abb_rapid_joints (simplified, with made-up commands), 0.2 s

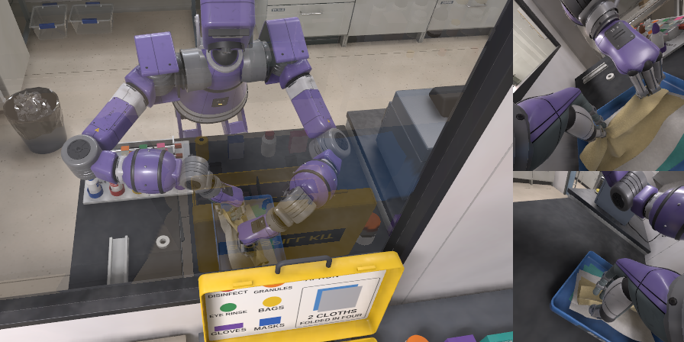R joints 103 51 -81 123 83 -61 -14, 404 -69 70, -1 -10 -100, 12 99 -10, 18, tips 15 30 124, 21 63 125, 4 63 125, -13 64 122. L joints 94 15 -53 75 83 -82 -49, 543 -37 87, -1 -1 -100, 12 99 -1, 0, tips 16 -40 125, 22 -52 126, 3 -45 124, -12 -47 122. Torso joints 340. Base. Camera 1152 -252 1169, -61 22 -76, 28 96 5
T_ROB_R: MoveAbsJ [102.7,51.2,-80.9,123.3,83.3,-60.7,-13.7], v10, fine, tool0;
T_ROB_R: g_MoveTo 18.4;
T_ROB_R: Set_thumb [15.2,29.7,124.1];
T_ROB_R: Set_index [21.1,63.1,125.4];
T_ROB_R: Set_middle [3.9,63.1,125.3];
T_ROB_R: Set_ring [-12.5,64.0,121.8];
T_ROB_L: MoveAbsJ [93.8,15.0,-53.4,75.4,83.5,-82.4,-48.7], v10, fine, tool0;
T_ROB_L: g_MoveTo 0.0;
T_ROB_L: Set_thumb [15.5,-40.2,125.4];
T_ROB_L: Set_index [21.8,-52.1,126.2];
T_ROB_L: Set_middle [2.8,-45.2,124.5];
T_ROB_L: Set_ring [-12.4,-46.7,121.8];
Set_torso [340.4];
Set_base [0.0,0.0,0.0];

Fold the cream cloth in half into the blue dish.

T_ROB_R: g_MoveTo 18.3;
T_ROB_R: Set_thumb [15.1,29.6,124.2];
T_ROB_R: Set_middle [3.8,63.5,125.4];
T_ROB_R: Set_ring [-12.6,64.1,122.2];
T_ROB_L: MoveAbsJ [93.4,16.3,-52.0,75.5,85.0,-82.8,-50.3], v60, fine, tool0;
T_ROB_L: Set_thumb [18.3,-72.3,110.4];
T_ROB_L: Set_index [19.0,-32.1,117.2];
T_ROB_L: Set_middle [4.7,-39.2,120.8];
T_ROB_L: Set_ring [-12.4,-47.5,121.2];
Set_base [-0.2,0.1,0.0];
